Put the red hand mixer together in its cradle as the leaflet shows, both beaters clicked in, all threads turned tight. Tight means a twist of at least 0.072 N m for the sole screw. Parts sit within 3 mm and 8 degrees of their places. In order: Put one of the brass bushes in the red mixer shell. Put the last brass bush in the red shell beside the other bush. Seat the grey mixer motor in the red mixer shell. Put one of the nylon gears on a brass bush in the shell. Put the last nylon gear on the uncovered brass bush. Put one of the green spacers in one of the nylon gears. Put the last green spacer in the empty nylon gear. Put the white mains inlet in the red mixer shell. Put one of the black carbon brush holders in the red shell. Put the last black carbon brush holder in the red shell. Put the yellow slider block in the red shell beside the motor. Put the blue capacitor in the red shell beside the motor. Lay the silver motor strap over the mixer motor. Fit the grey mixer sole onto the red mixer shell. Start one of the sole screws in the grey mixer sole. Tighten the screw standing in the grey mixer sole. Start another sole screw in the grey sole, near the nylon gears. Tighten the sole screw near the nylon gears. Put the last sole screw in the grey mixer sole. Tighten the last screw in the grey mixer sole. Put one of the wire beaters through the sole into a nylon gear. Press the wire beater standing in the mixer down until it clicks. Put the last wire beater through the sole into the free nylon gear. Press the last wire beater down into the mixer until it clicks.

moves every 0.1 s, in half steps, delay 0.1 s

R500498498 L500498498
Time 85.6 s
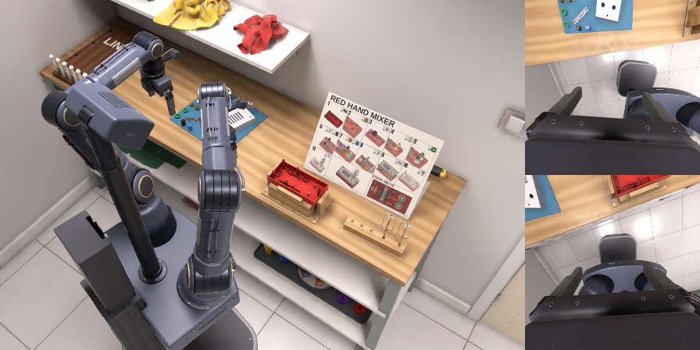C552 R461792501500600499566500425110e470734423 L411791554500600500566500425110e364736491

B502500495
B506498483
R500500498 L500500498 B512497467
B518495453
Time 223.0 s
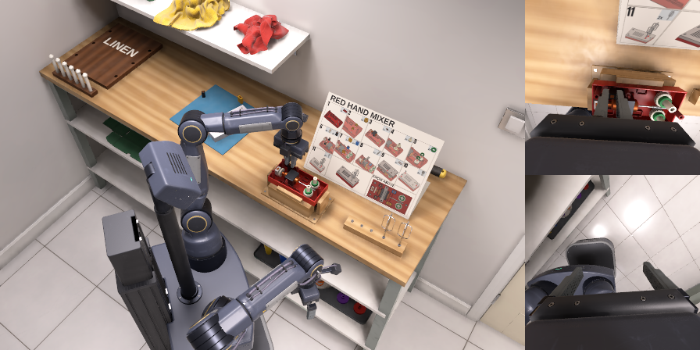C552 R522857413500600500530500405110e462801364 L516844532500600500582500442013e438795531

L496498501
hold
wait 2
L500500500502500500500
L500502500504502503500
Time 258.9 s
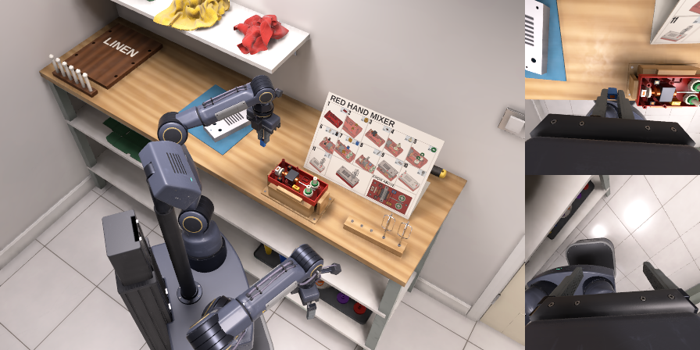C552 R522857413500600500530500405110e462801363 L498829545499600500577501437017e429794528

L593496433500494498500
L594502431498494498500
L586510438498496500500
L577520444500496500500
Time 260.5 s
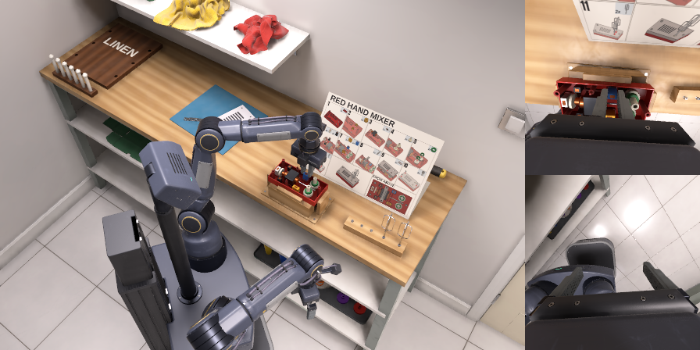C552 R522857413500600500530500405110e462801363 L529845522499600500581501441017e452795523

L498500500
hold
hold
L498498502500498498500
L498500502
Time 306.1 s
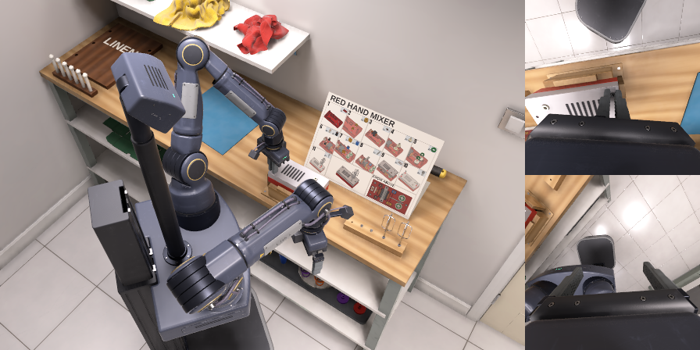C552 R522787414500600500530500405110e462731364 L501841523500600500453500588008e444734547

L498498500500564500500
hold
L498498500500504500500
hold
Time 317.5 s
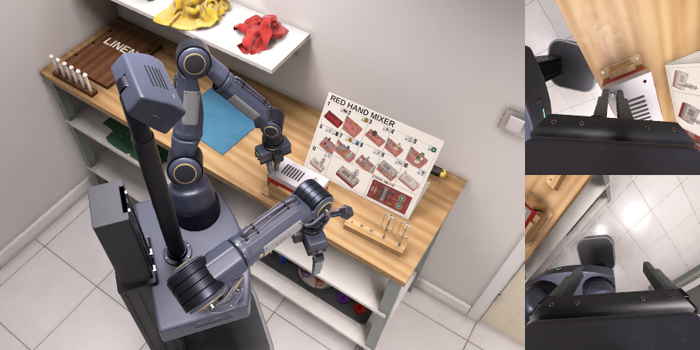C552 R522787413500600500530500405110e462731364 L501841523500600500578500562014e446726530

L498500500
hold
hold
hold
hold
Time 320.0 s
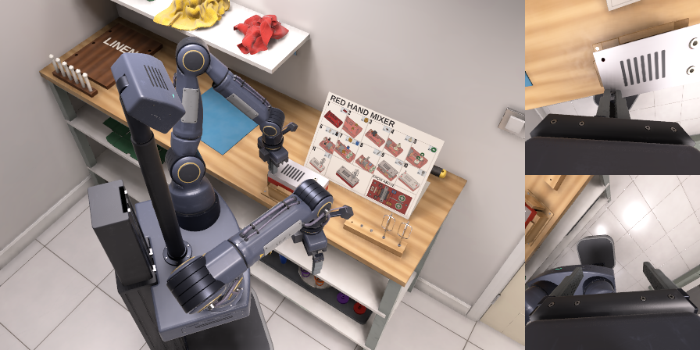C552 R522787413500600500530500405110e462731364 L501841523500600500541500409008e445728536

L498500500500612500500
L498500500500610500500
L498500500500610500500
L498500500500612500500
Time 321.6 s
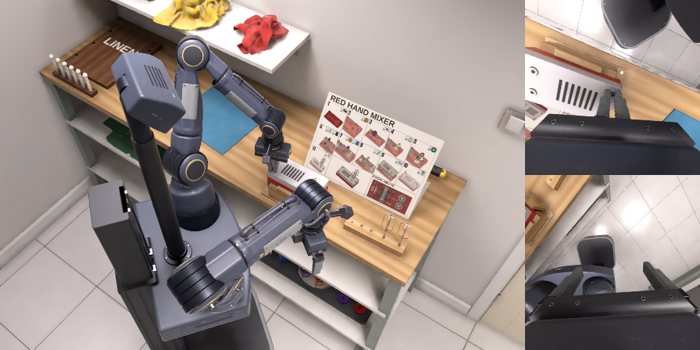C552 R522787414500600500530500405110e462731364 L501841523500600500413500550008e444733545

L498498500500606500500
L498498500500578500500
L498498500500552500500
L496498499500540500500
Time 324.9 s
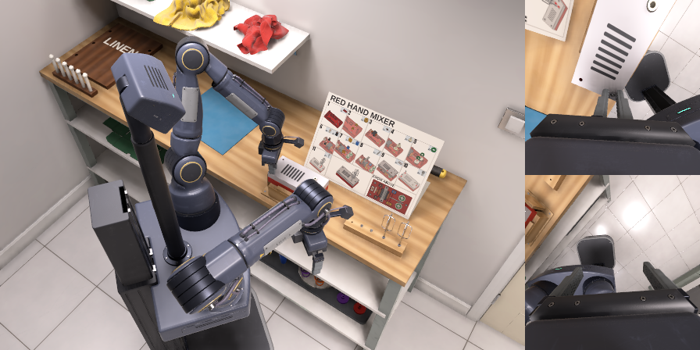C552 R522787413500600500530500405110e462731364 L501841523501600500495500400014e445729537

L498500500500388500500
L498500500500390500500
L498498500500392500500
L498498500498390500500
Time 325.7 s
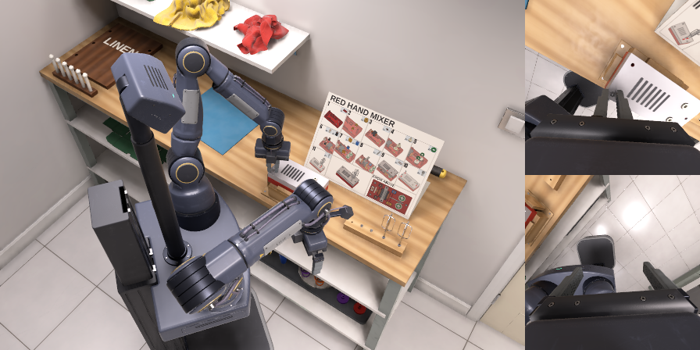C552 R522787414500600500530500405110e462731364 L501841523500600500600500505014e446727533

L498500500500390500500
L498498500500398500486
L498498500500436500500
hold
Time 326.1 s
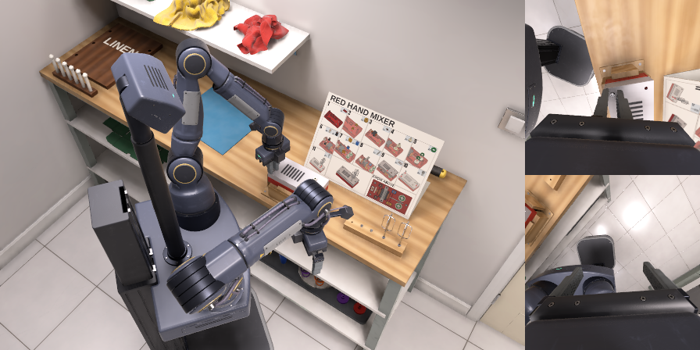C552 R522787413500600500530500405110e462731364 L501841523500600500568500573014e446726531

hold
L498500500500500500500
hold
hold
L498500500500546500500
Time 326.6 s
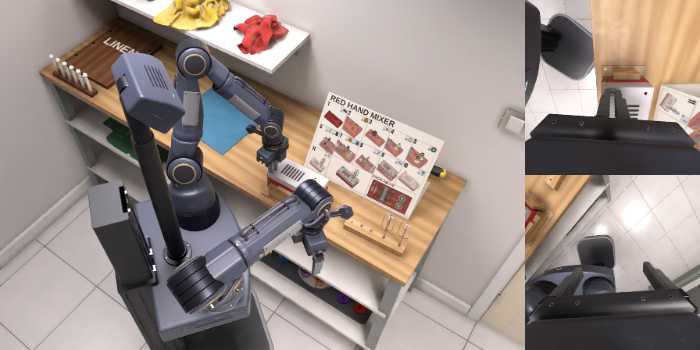C552 R522787413500600500530500405110e462731364 L501841523500600500565500576008e446726531

L498500500500594500500
L498500500500610500500
L498500500500610500500
L498500500500608500500
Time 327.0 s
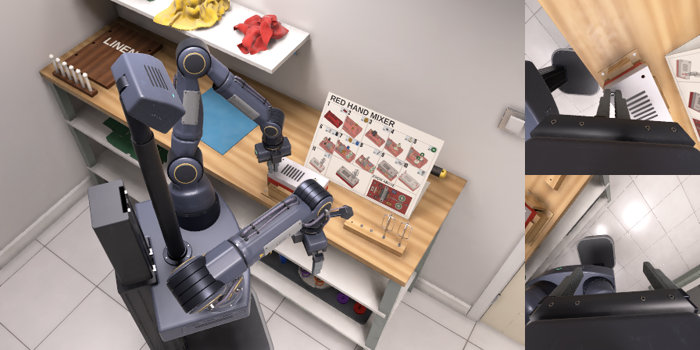C552 R522787413500600500530500405110e462731364 L501841523500600500598500520008e446727532

L498500500500610500500
L498500500500610500500
L498500500500610500500
L498500500500612500500e496508518
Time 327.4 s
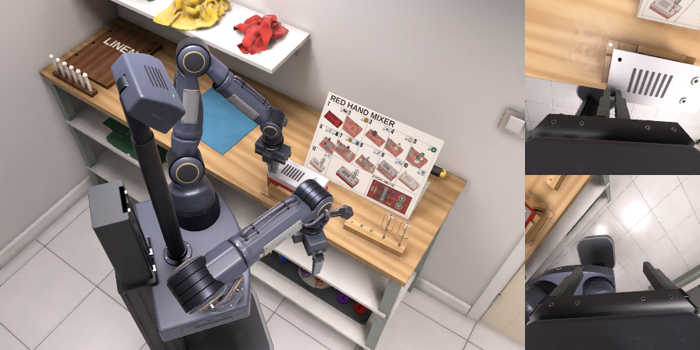C552 R522787413500600500530500405110e462731364 L501841523500600500574500433008e446728535

L498500500500610500500
L498500500500612500500
L498500500500612500500
L498500500500610500500
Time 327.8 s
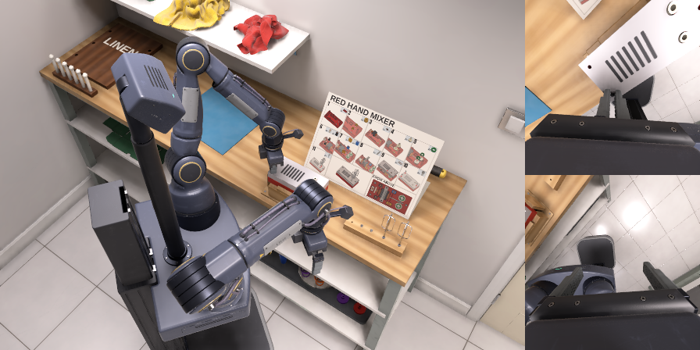C552 R522787413500600500530500405110e462731364 L501841523500600500500500400008e445729538

L498500500500610500500
L498500500500612500500
L498500500500606500500
L498498500500580500500
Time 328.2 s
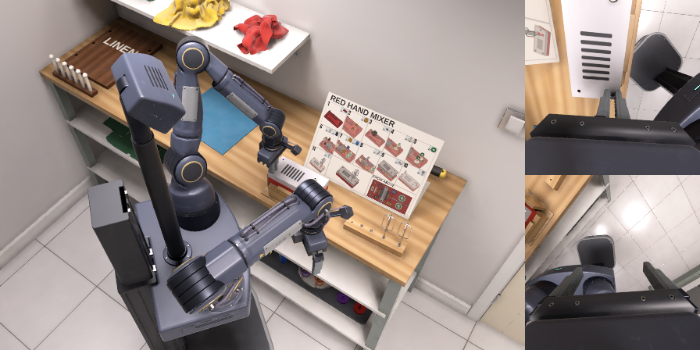C552 R522787413500600500530500405110e462731364 L501841523500600500427500431008e445730540

L498498500500552500500
L498498500500538500500
L498498500500538500500
L498498500500538500500
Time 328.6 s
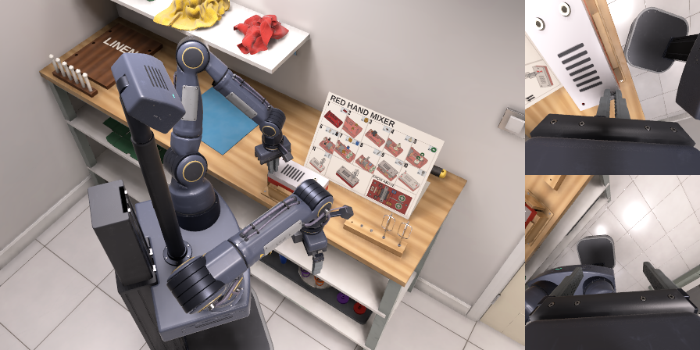C552 R522787414500600500530500405110e462731364 L501841523500600500408500461008e444731541

L498498500500542500500
L498498500500566500500
L498498500500594500500
L498498500500606500500e496510520
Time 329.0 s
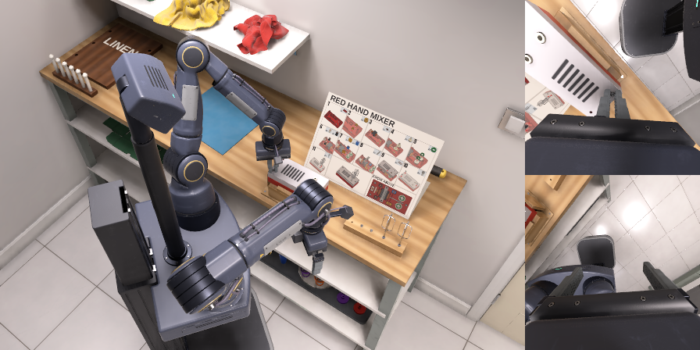C552 R522787413500600500530500405110e462731364 L501841523500600500400500510008e444732543

L498498500500610500500
L498498500500610500500
L498498500500610498500
L498498500498610500500
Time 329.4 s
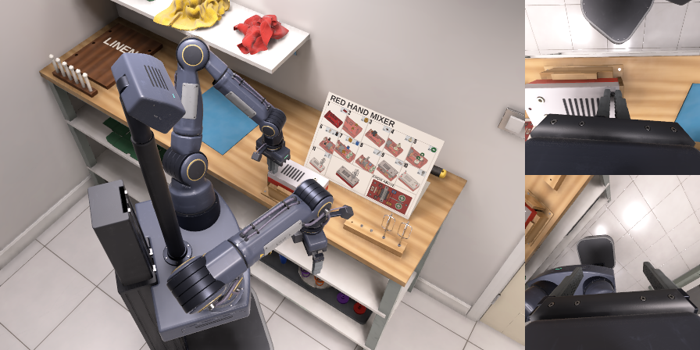C552 R522787414500600500530500405110e462731364 L501841523500600500441500581008e444734546

L498498500500602500500
L498498500500564500500
L498498500500522500500
hold
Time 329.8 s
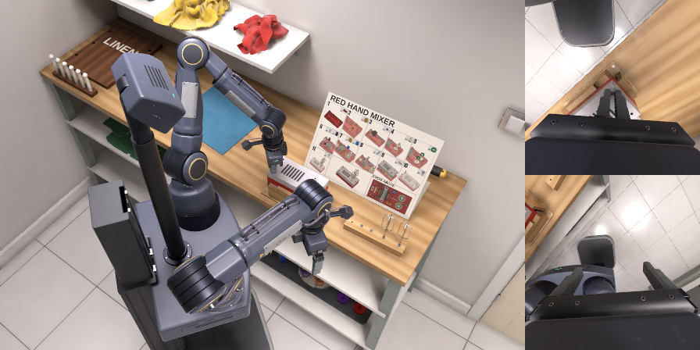C552 R522787414500600500530500405110e462731364 L501841523500600500486500599008e443735549

hold
L498498500500500500510
L498498500500500500506
hold
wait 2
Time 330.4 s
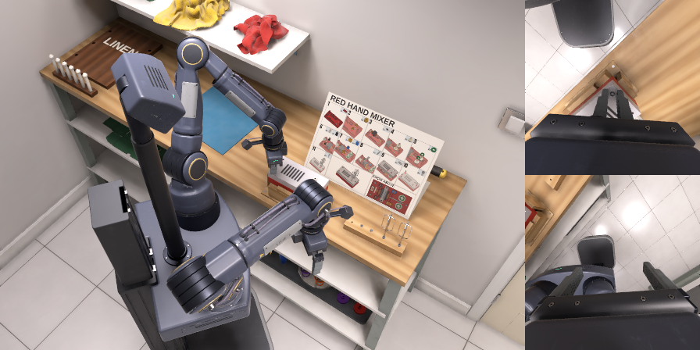C552 R522787413500600500530500405110e462731364 L501841523500600500486500599014e443735549

hold
L498500500500492500500
L498500500500452500500
L498498500500412498500
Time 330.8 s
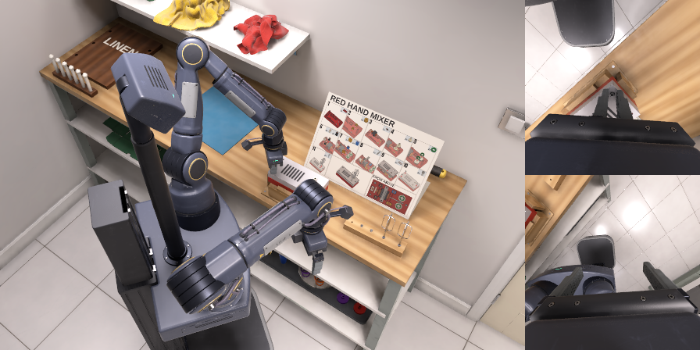C552 R522787414500600500530500405110e462731364 L501841523500600500472500596014e444735548

L498498500500392498500
L498500500500392500500
L498500498500392500500
L498498500500390500500
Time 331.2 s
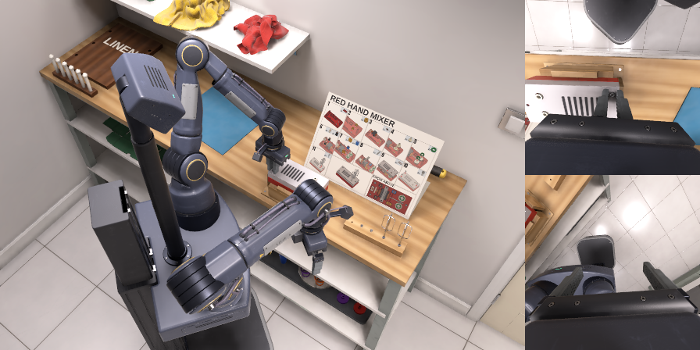C552 R522787414500600500530500405110e462731364 L501841523500600500411500546014e444732544

L498498500500388500500
L498498500500390500500
L498498500500390500500
L498500500500390500500
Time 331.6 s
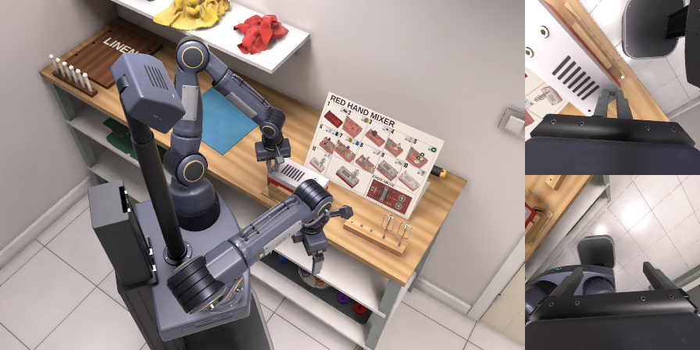C552 R522787413500600500530500405110e462731364 L501841523500600500407500464014e444731541

L498500500500390500500
L498498500500390500500
L498498500500388500500
L498498500500388500500e501498496
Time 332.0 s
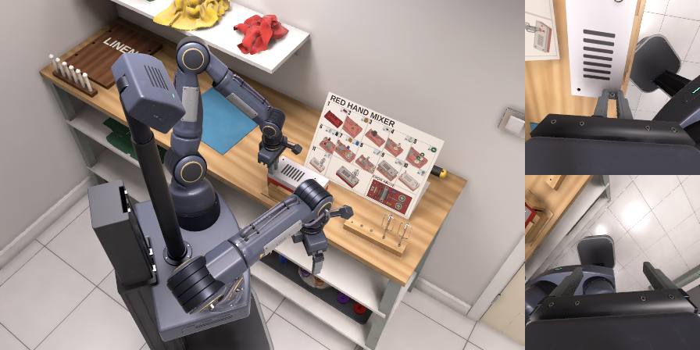C552 R522787413500600500530500405110e462731364 L501841523500600500465500406014e445729538

L498500500500390500500
L498500500500392500500
L498498498500390500500
L498498500500390498500
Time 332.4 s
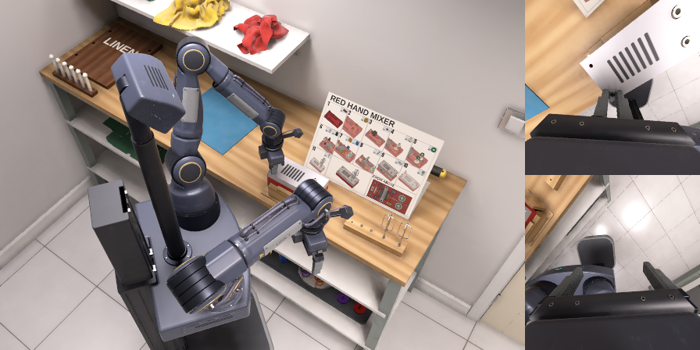C552 R522787413500600500530500405110e462731364 L501841523500600500546500411014e445729536

L498500500500390498500
L498500500500388500500
L498498500498390500500
L498498500498388500500
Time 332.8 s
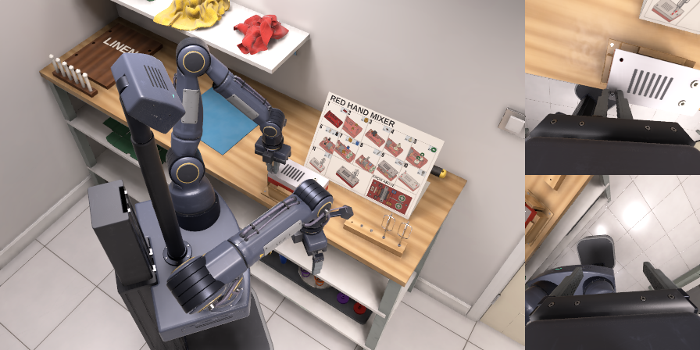C552 R522787413500600500530500405110e462731364 L501841523500600500597500475014e445727534

L498500500500392500500
L498500500500390500500
L498498500500390500500
L498498500500396500486
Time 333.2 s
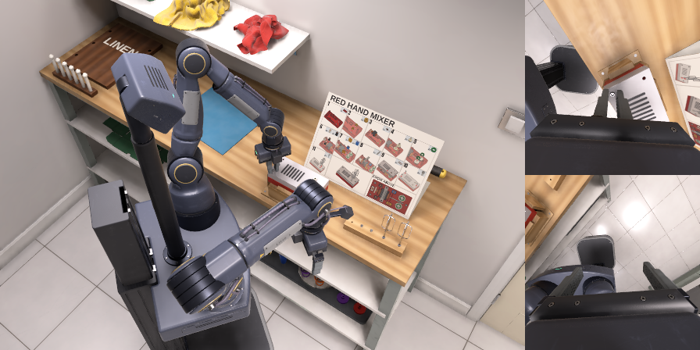C552 R522787413500600500530500405110e462731364 L501841523500600500589500545014e446727532

L498500500500436500500
hold
hold
hold
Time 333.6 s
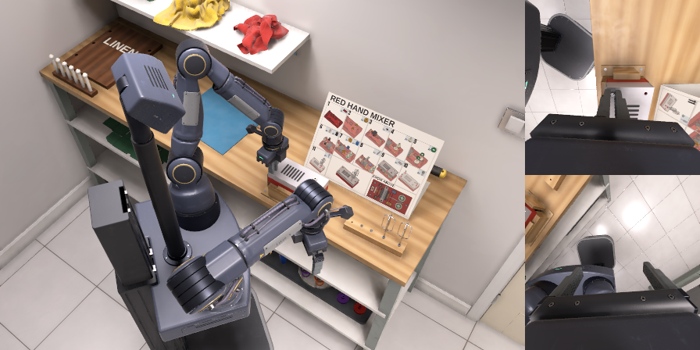C552 R522787413500600500530500405110e462731364 L501841523500600500565500576007e446726530

hold
L498498500500548500500
L498498500500596500500
L498498500500614500500
L498498500500616500500
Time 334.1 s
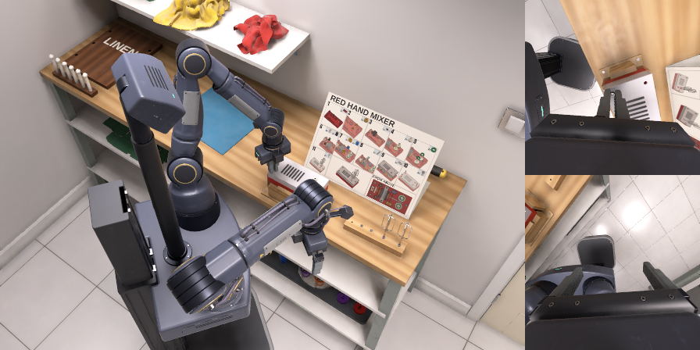C552 R522787413500600500530500405110e462731364 L501841523500600500596500528007e446727532

L498498500500616500500
L498498500500616500500e496506518
L498498500500618500500
L498498500500612500500
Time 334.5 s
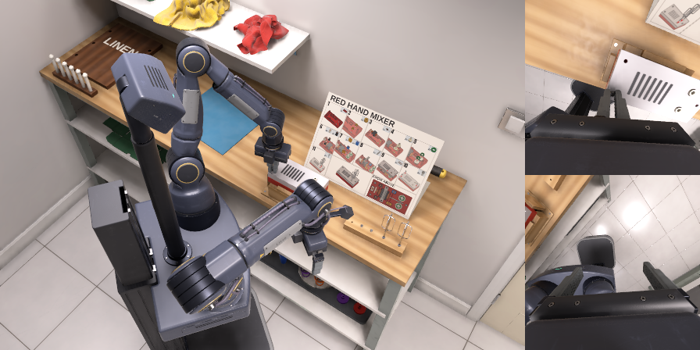C552 R522787414500600500530500405110e462731364 L501841523500600500583500444007e445728535

L498498500500582500500
L498498500500554500500
L498498500500542500500
L498498500500538500500
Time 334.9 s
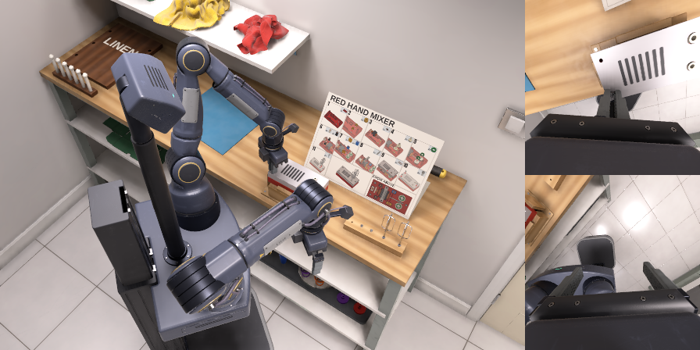C552 R522787413500600500530500405110e462731364 L501841523500600500547500412007e445728536

L498498500500538500500
L498498500500542500500
L498498500500570500500
L498498500500600500500
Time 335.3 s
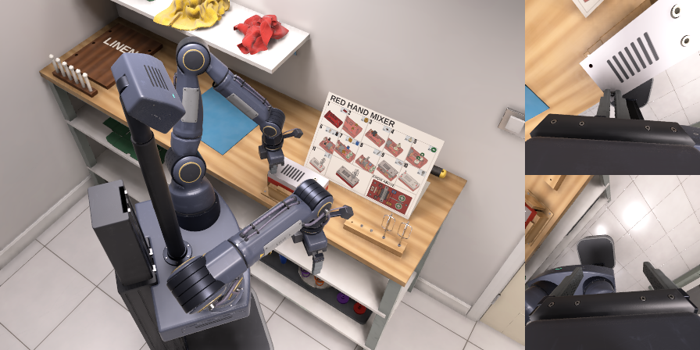C552 R522787413500600500530500405110e462731364 L501841523500600500510500400007e445729537

L498498500500614500500
L498498500500616500500
L498498500500616500500
L498498500500616500500
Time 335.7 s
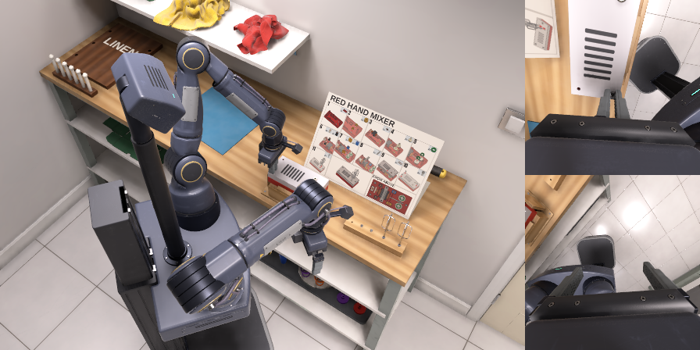C552 R522787414500600500530500405110e462731364 L501841523500600500439500421008e445730539

L498498500498614500500
L498498500498610500500e494508517
L498498500500588498500
L498498500500562498500
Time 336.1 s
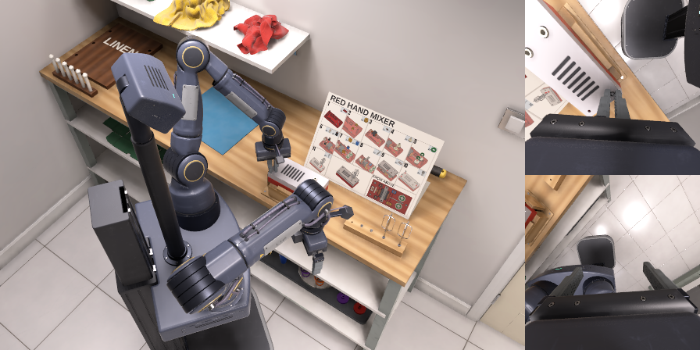C552 R522787414500600500530500405110e462731364 L501841523500600500400500498008e444732543

L498498500500552500500
L498498500500548500500
L498498500500536500500
L498498500500524500500
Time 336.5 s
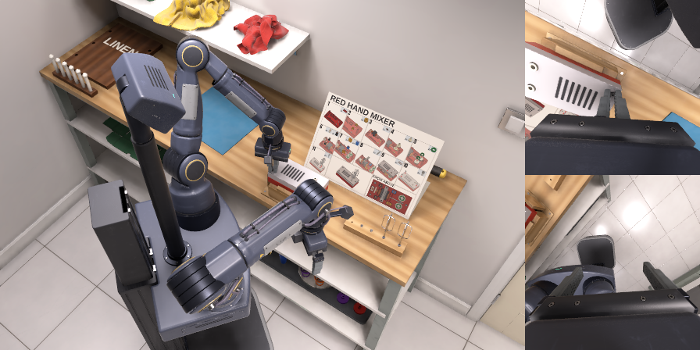C552 R522787414500600500530500405110e462731364 L501841523500600500405500532007e444732544

L498498500500490500500
hold
hold
hold
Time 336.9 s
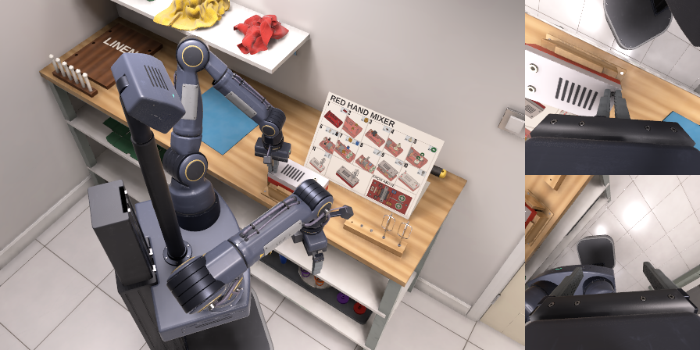C552 R522787414500600500530500405110e462731364 L501841523500600500404500528008e444732544

hold
L498498500500516500500
L498498500500534500500
L498498500500540500500
L498498500500540500500
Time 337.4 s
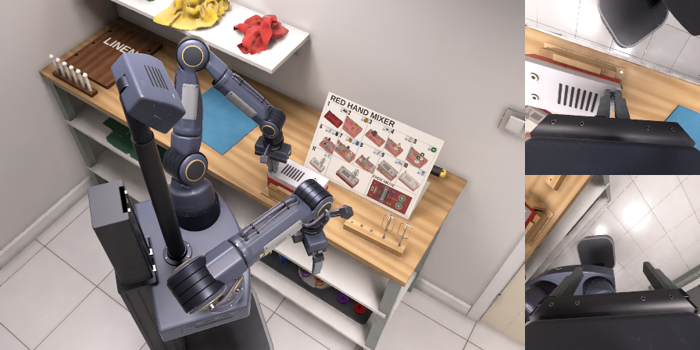C552 R522787413500600500530500405110e462731364 L501841523500600500411500546008e444733544

L498498500500540500500
L498498500500540498500
L498498500500540498500
L496498499500538500500
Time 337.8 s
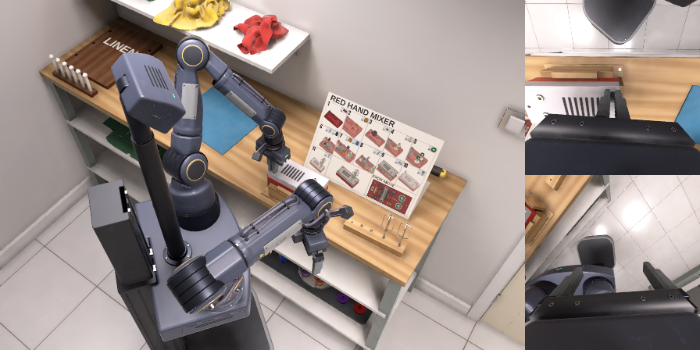C552 R522787413500600500530500405110e462731364 L501841523500600500429501570008e444733545

L496498499500524500500
L498498500500508500500
hold
hold
L498498500500500500510
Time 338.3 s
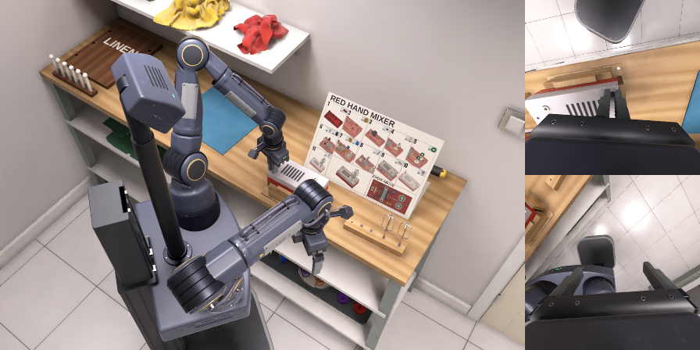C552 R522787413500600500530500405110e462731364 L501841523500600500437500577008e444733546

L498498500500500500506
hold
hold
L498490500500498500500
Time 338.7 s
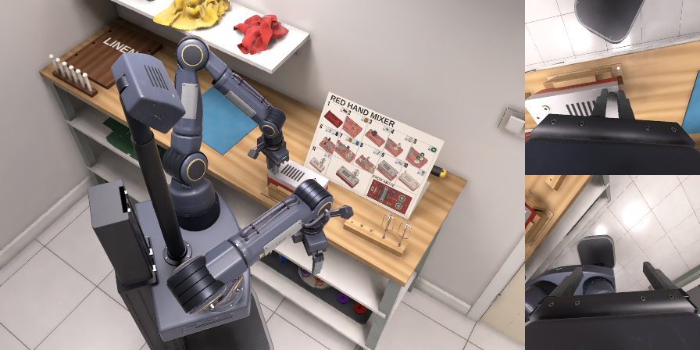C552 R522787414500600500530500405110e462731364 L501841523500600500437500577015e444733546

L498474498
L512460492500490500500
L533454478500480500500
L559460463500466500500
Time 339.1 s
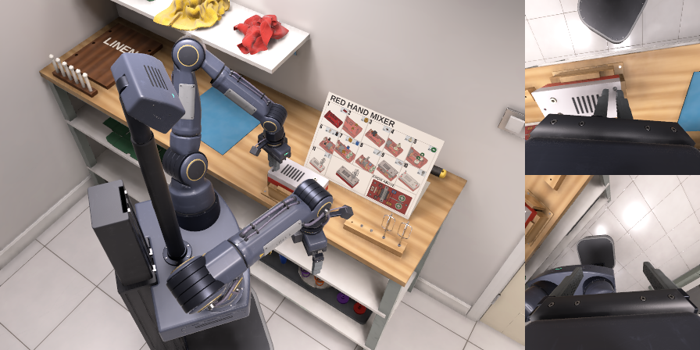C552 R522787413500600500530500405110e462731364 L504833521500600500431500572014e443732544

L586474450500450500500
L597490444500440500503
L600500441500432500500
L598508440500428500504
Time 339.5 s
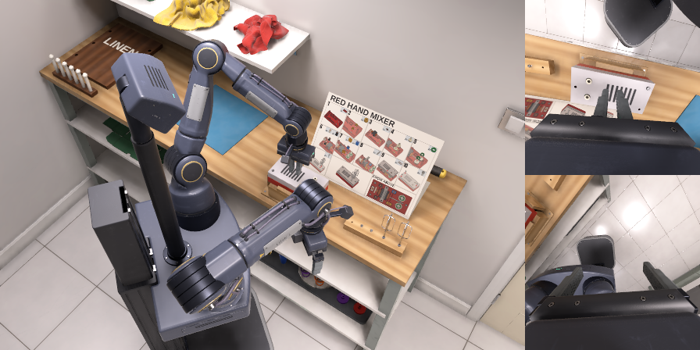C552 R522787414500600500530500405110e462731363 L524830509500600500407500536014e463737543

L593514443500428498500
L590518447500426498500
L588522449500426498500
L588528449500428498500
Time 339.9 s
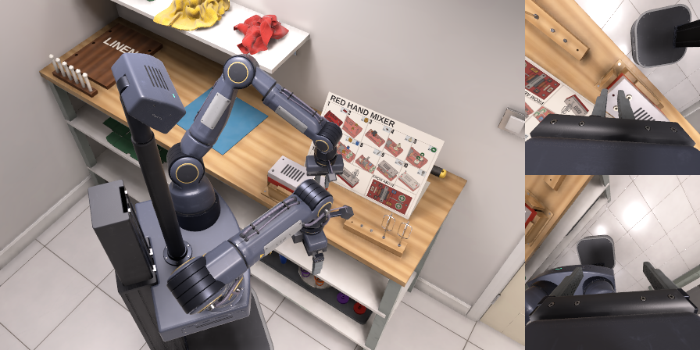C552 R522787413500600500530500405110e462731363 L545834497500600500402500481018e483744533

L590534449500428498500
L590542449500430498500
L590552449498434498500
L576562456498442498500e566574444
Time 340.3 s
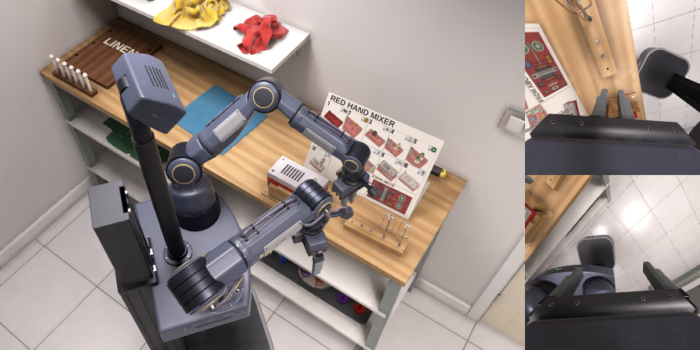C552 R522787413500600500530500405110e462731363 L565844486500600500424500435018e500756518

L557568469500454500500
L534560482500472498500
L514544493498486498500
L502526500498494498500
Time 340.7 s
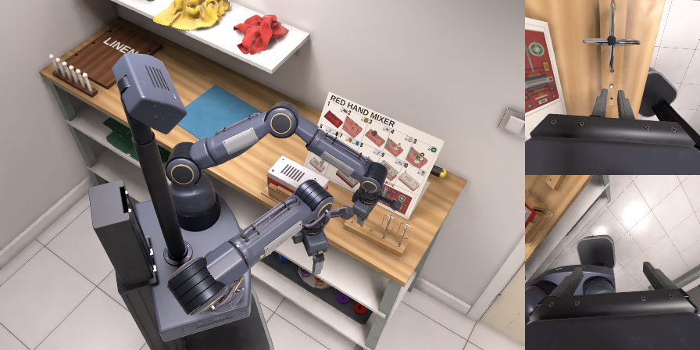C552 R522787413500600500530500405110e462731363 L574857480500600500442500419018e508768511

L499510504
hold
hold
hold
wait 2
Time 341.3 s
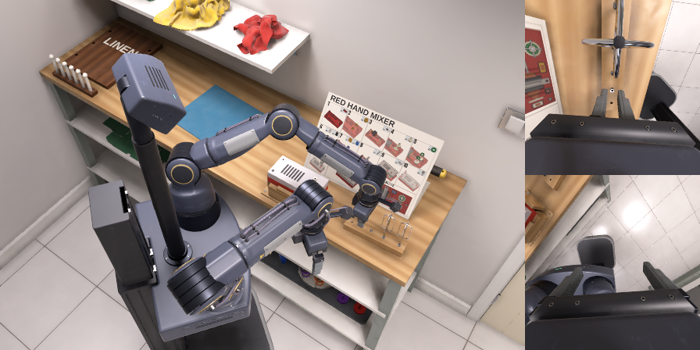C552 R522787413500600500530500405110e462731363 L574858480500600500442500418018e508769511

hold
L498498502
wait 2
L497508504500498500500
L497520504
L498524502
L498518502
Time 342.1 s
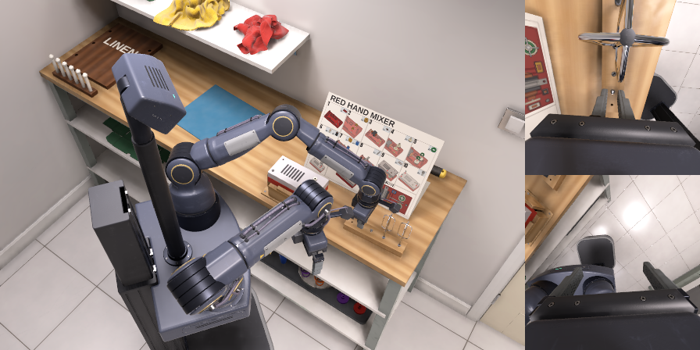C552 R522787413500600500530500405110e462731363 L574862481500600500443500418018e509770511

L498510502
hold
hold
L498498500500500500482
hold
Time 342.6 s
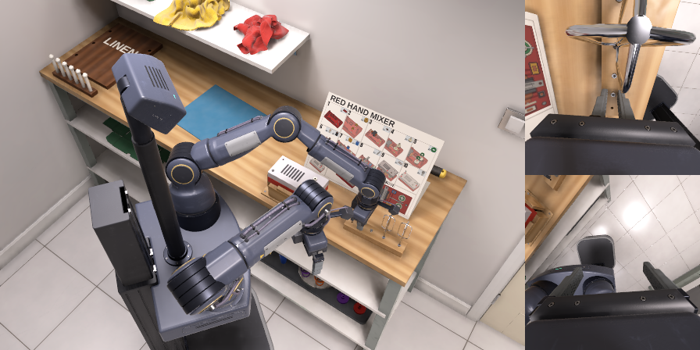C552 R522787413500600500530500405110e462731363 L574863481500600500443500418018e510771511

hold
hold
hold
hold
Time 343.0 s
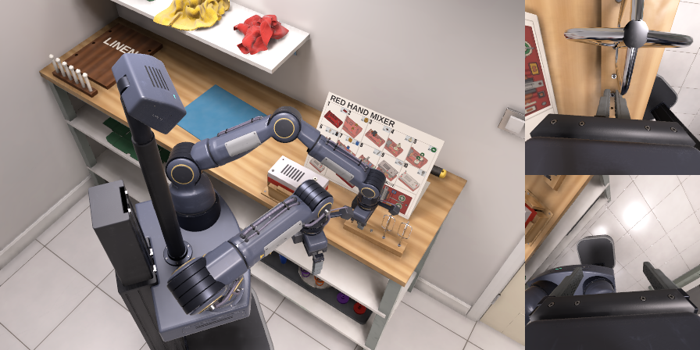C552 R522787413500600500530500405110e462731363 L574863481500600500443500418008e510771511

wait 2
L498480502
L496460501500498500500
L489436506500486500500
L479416514500472500500
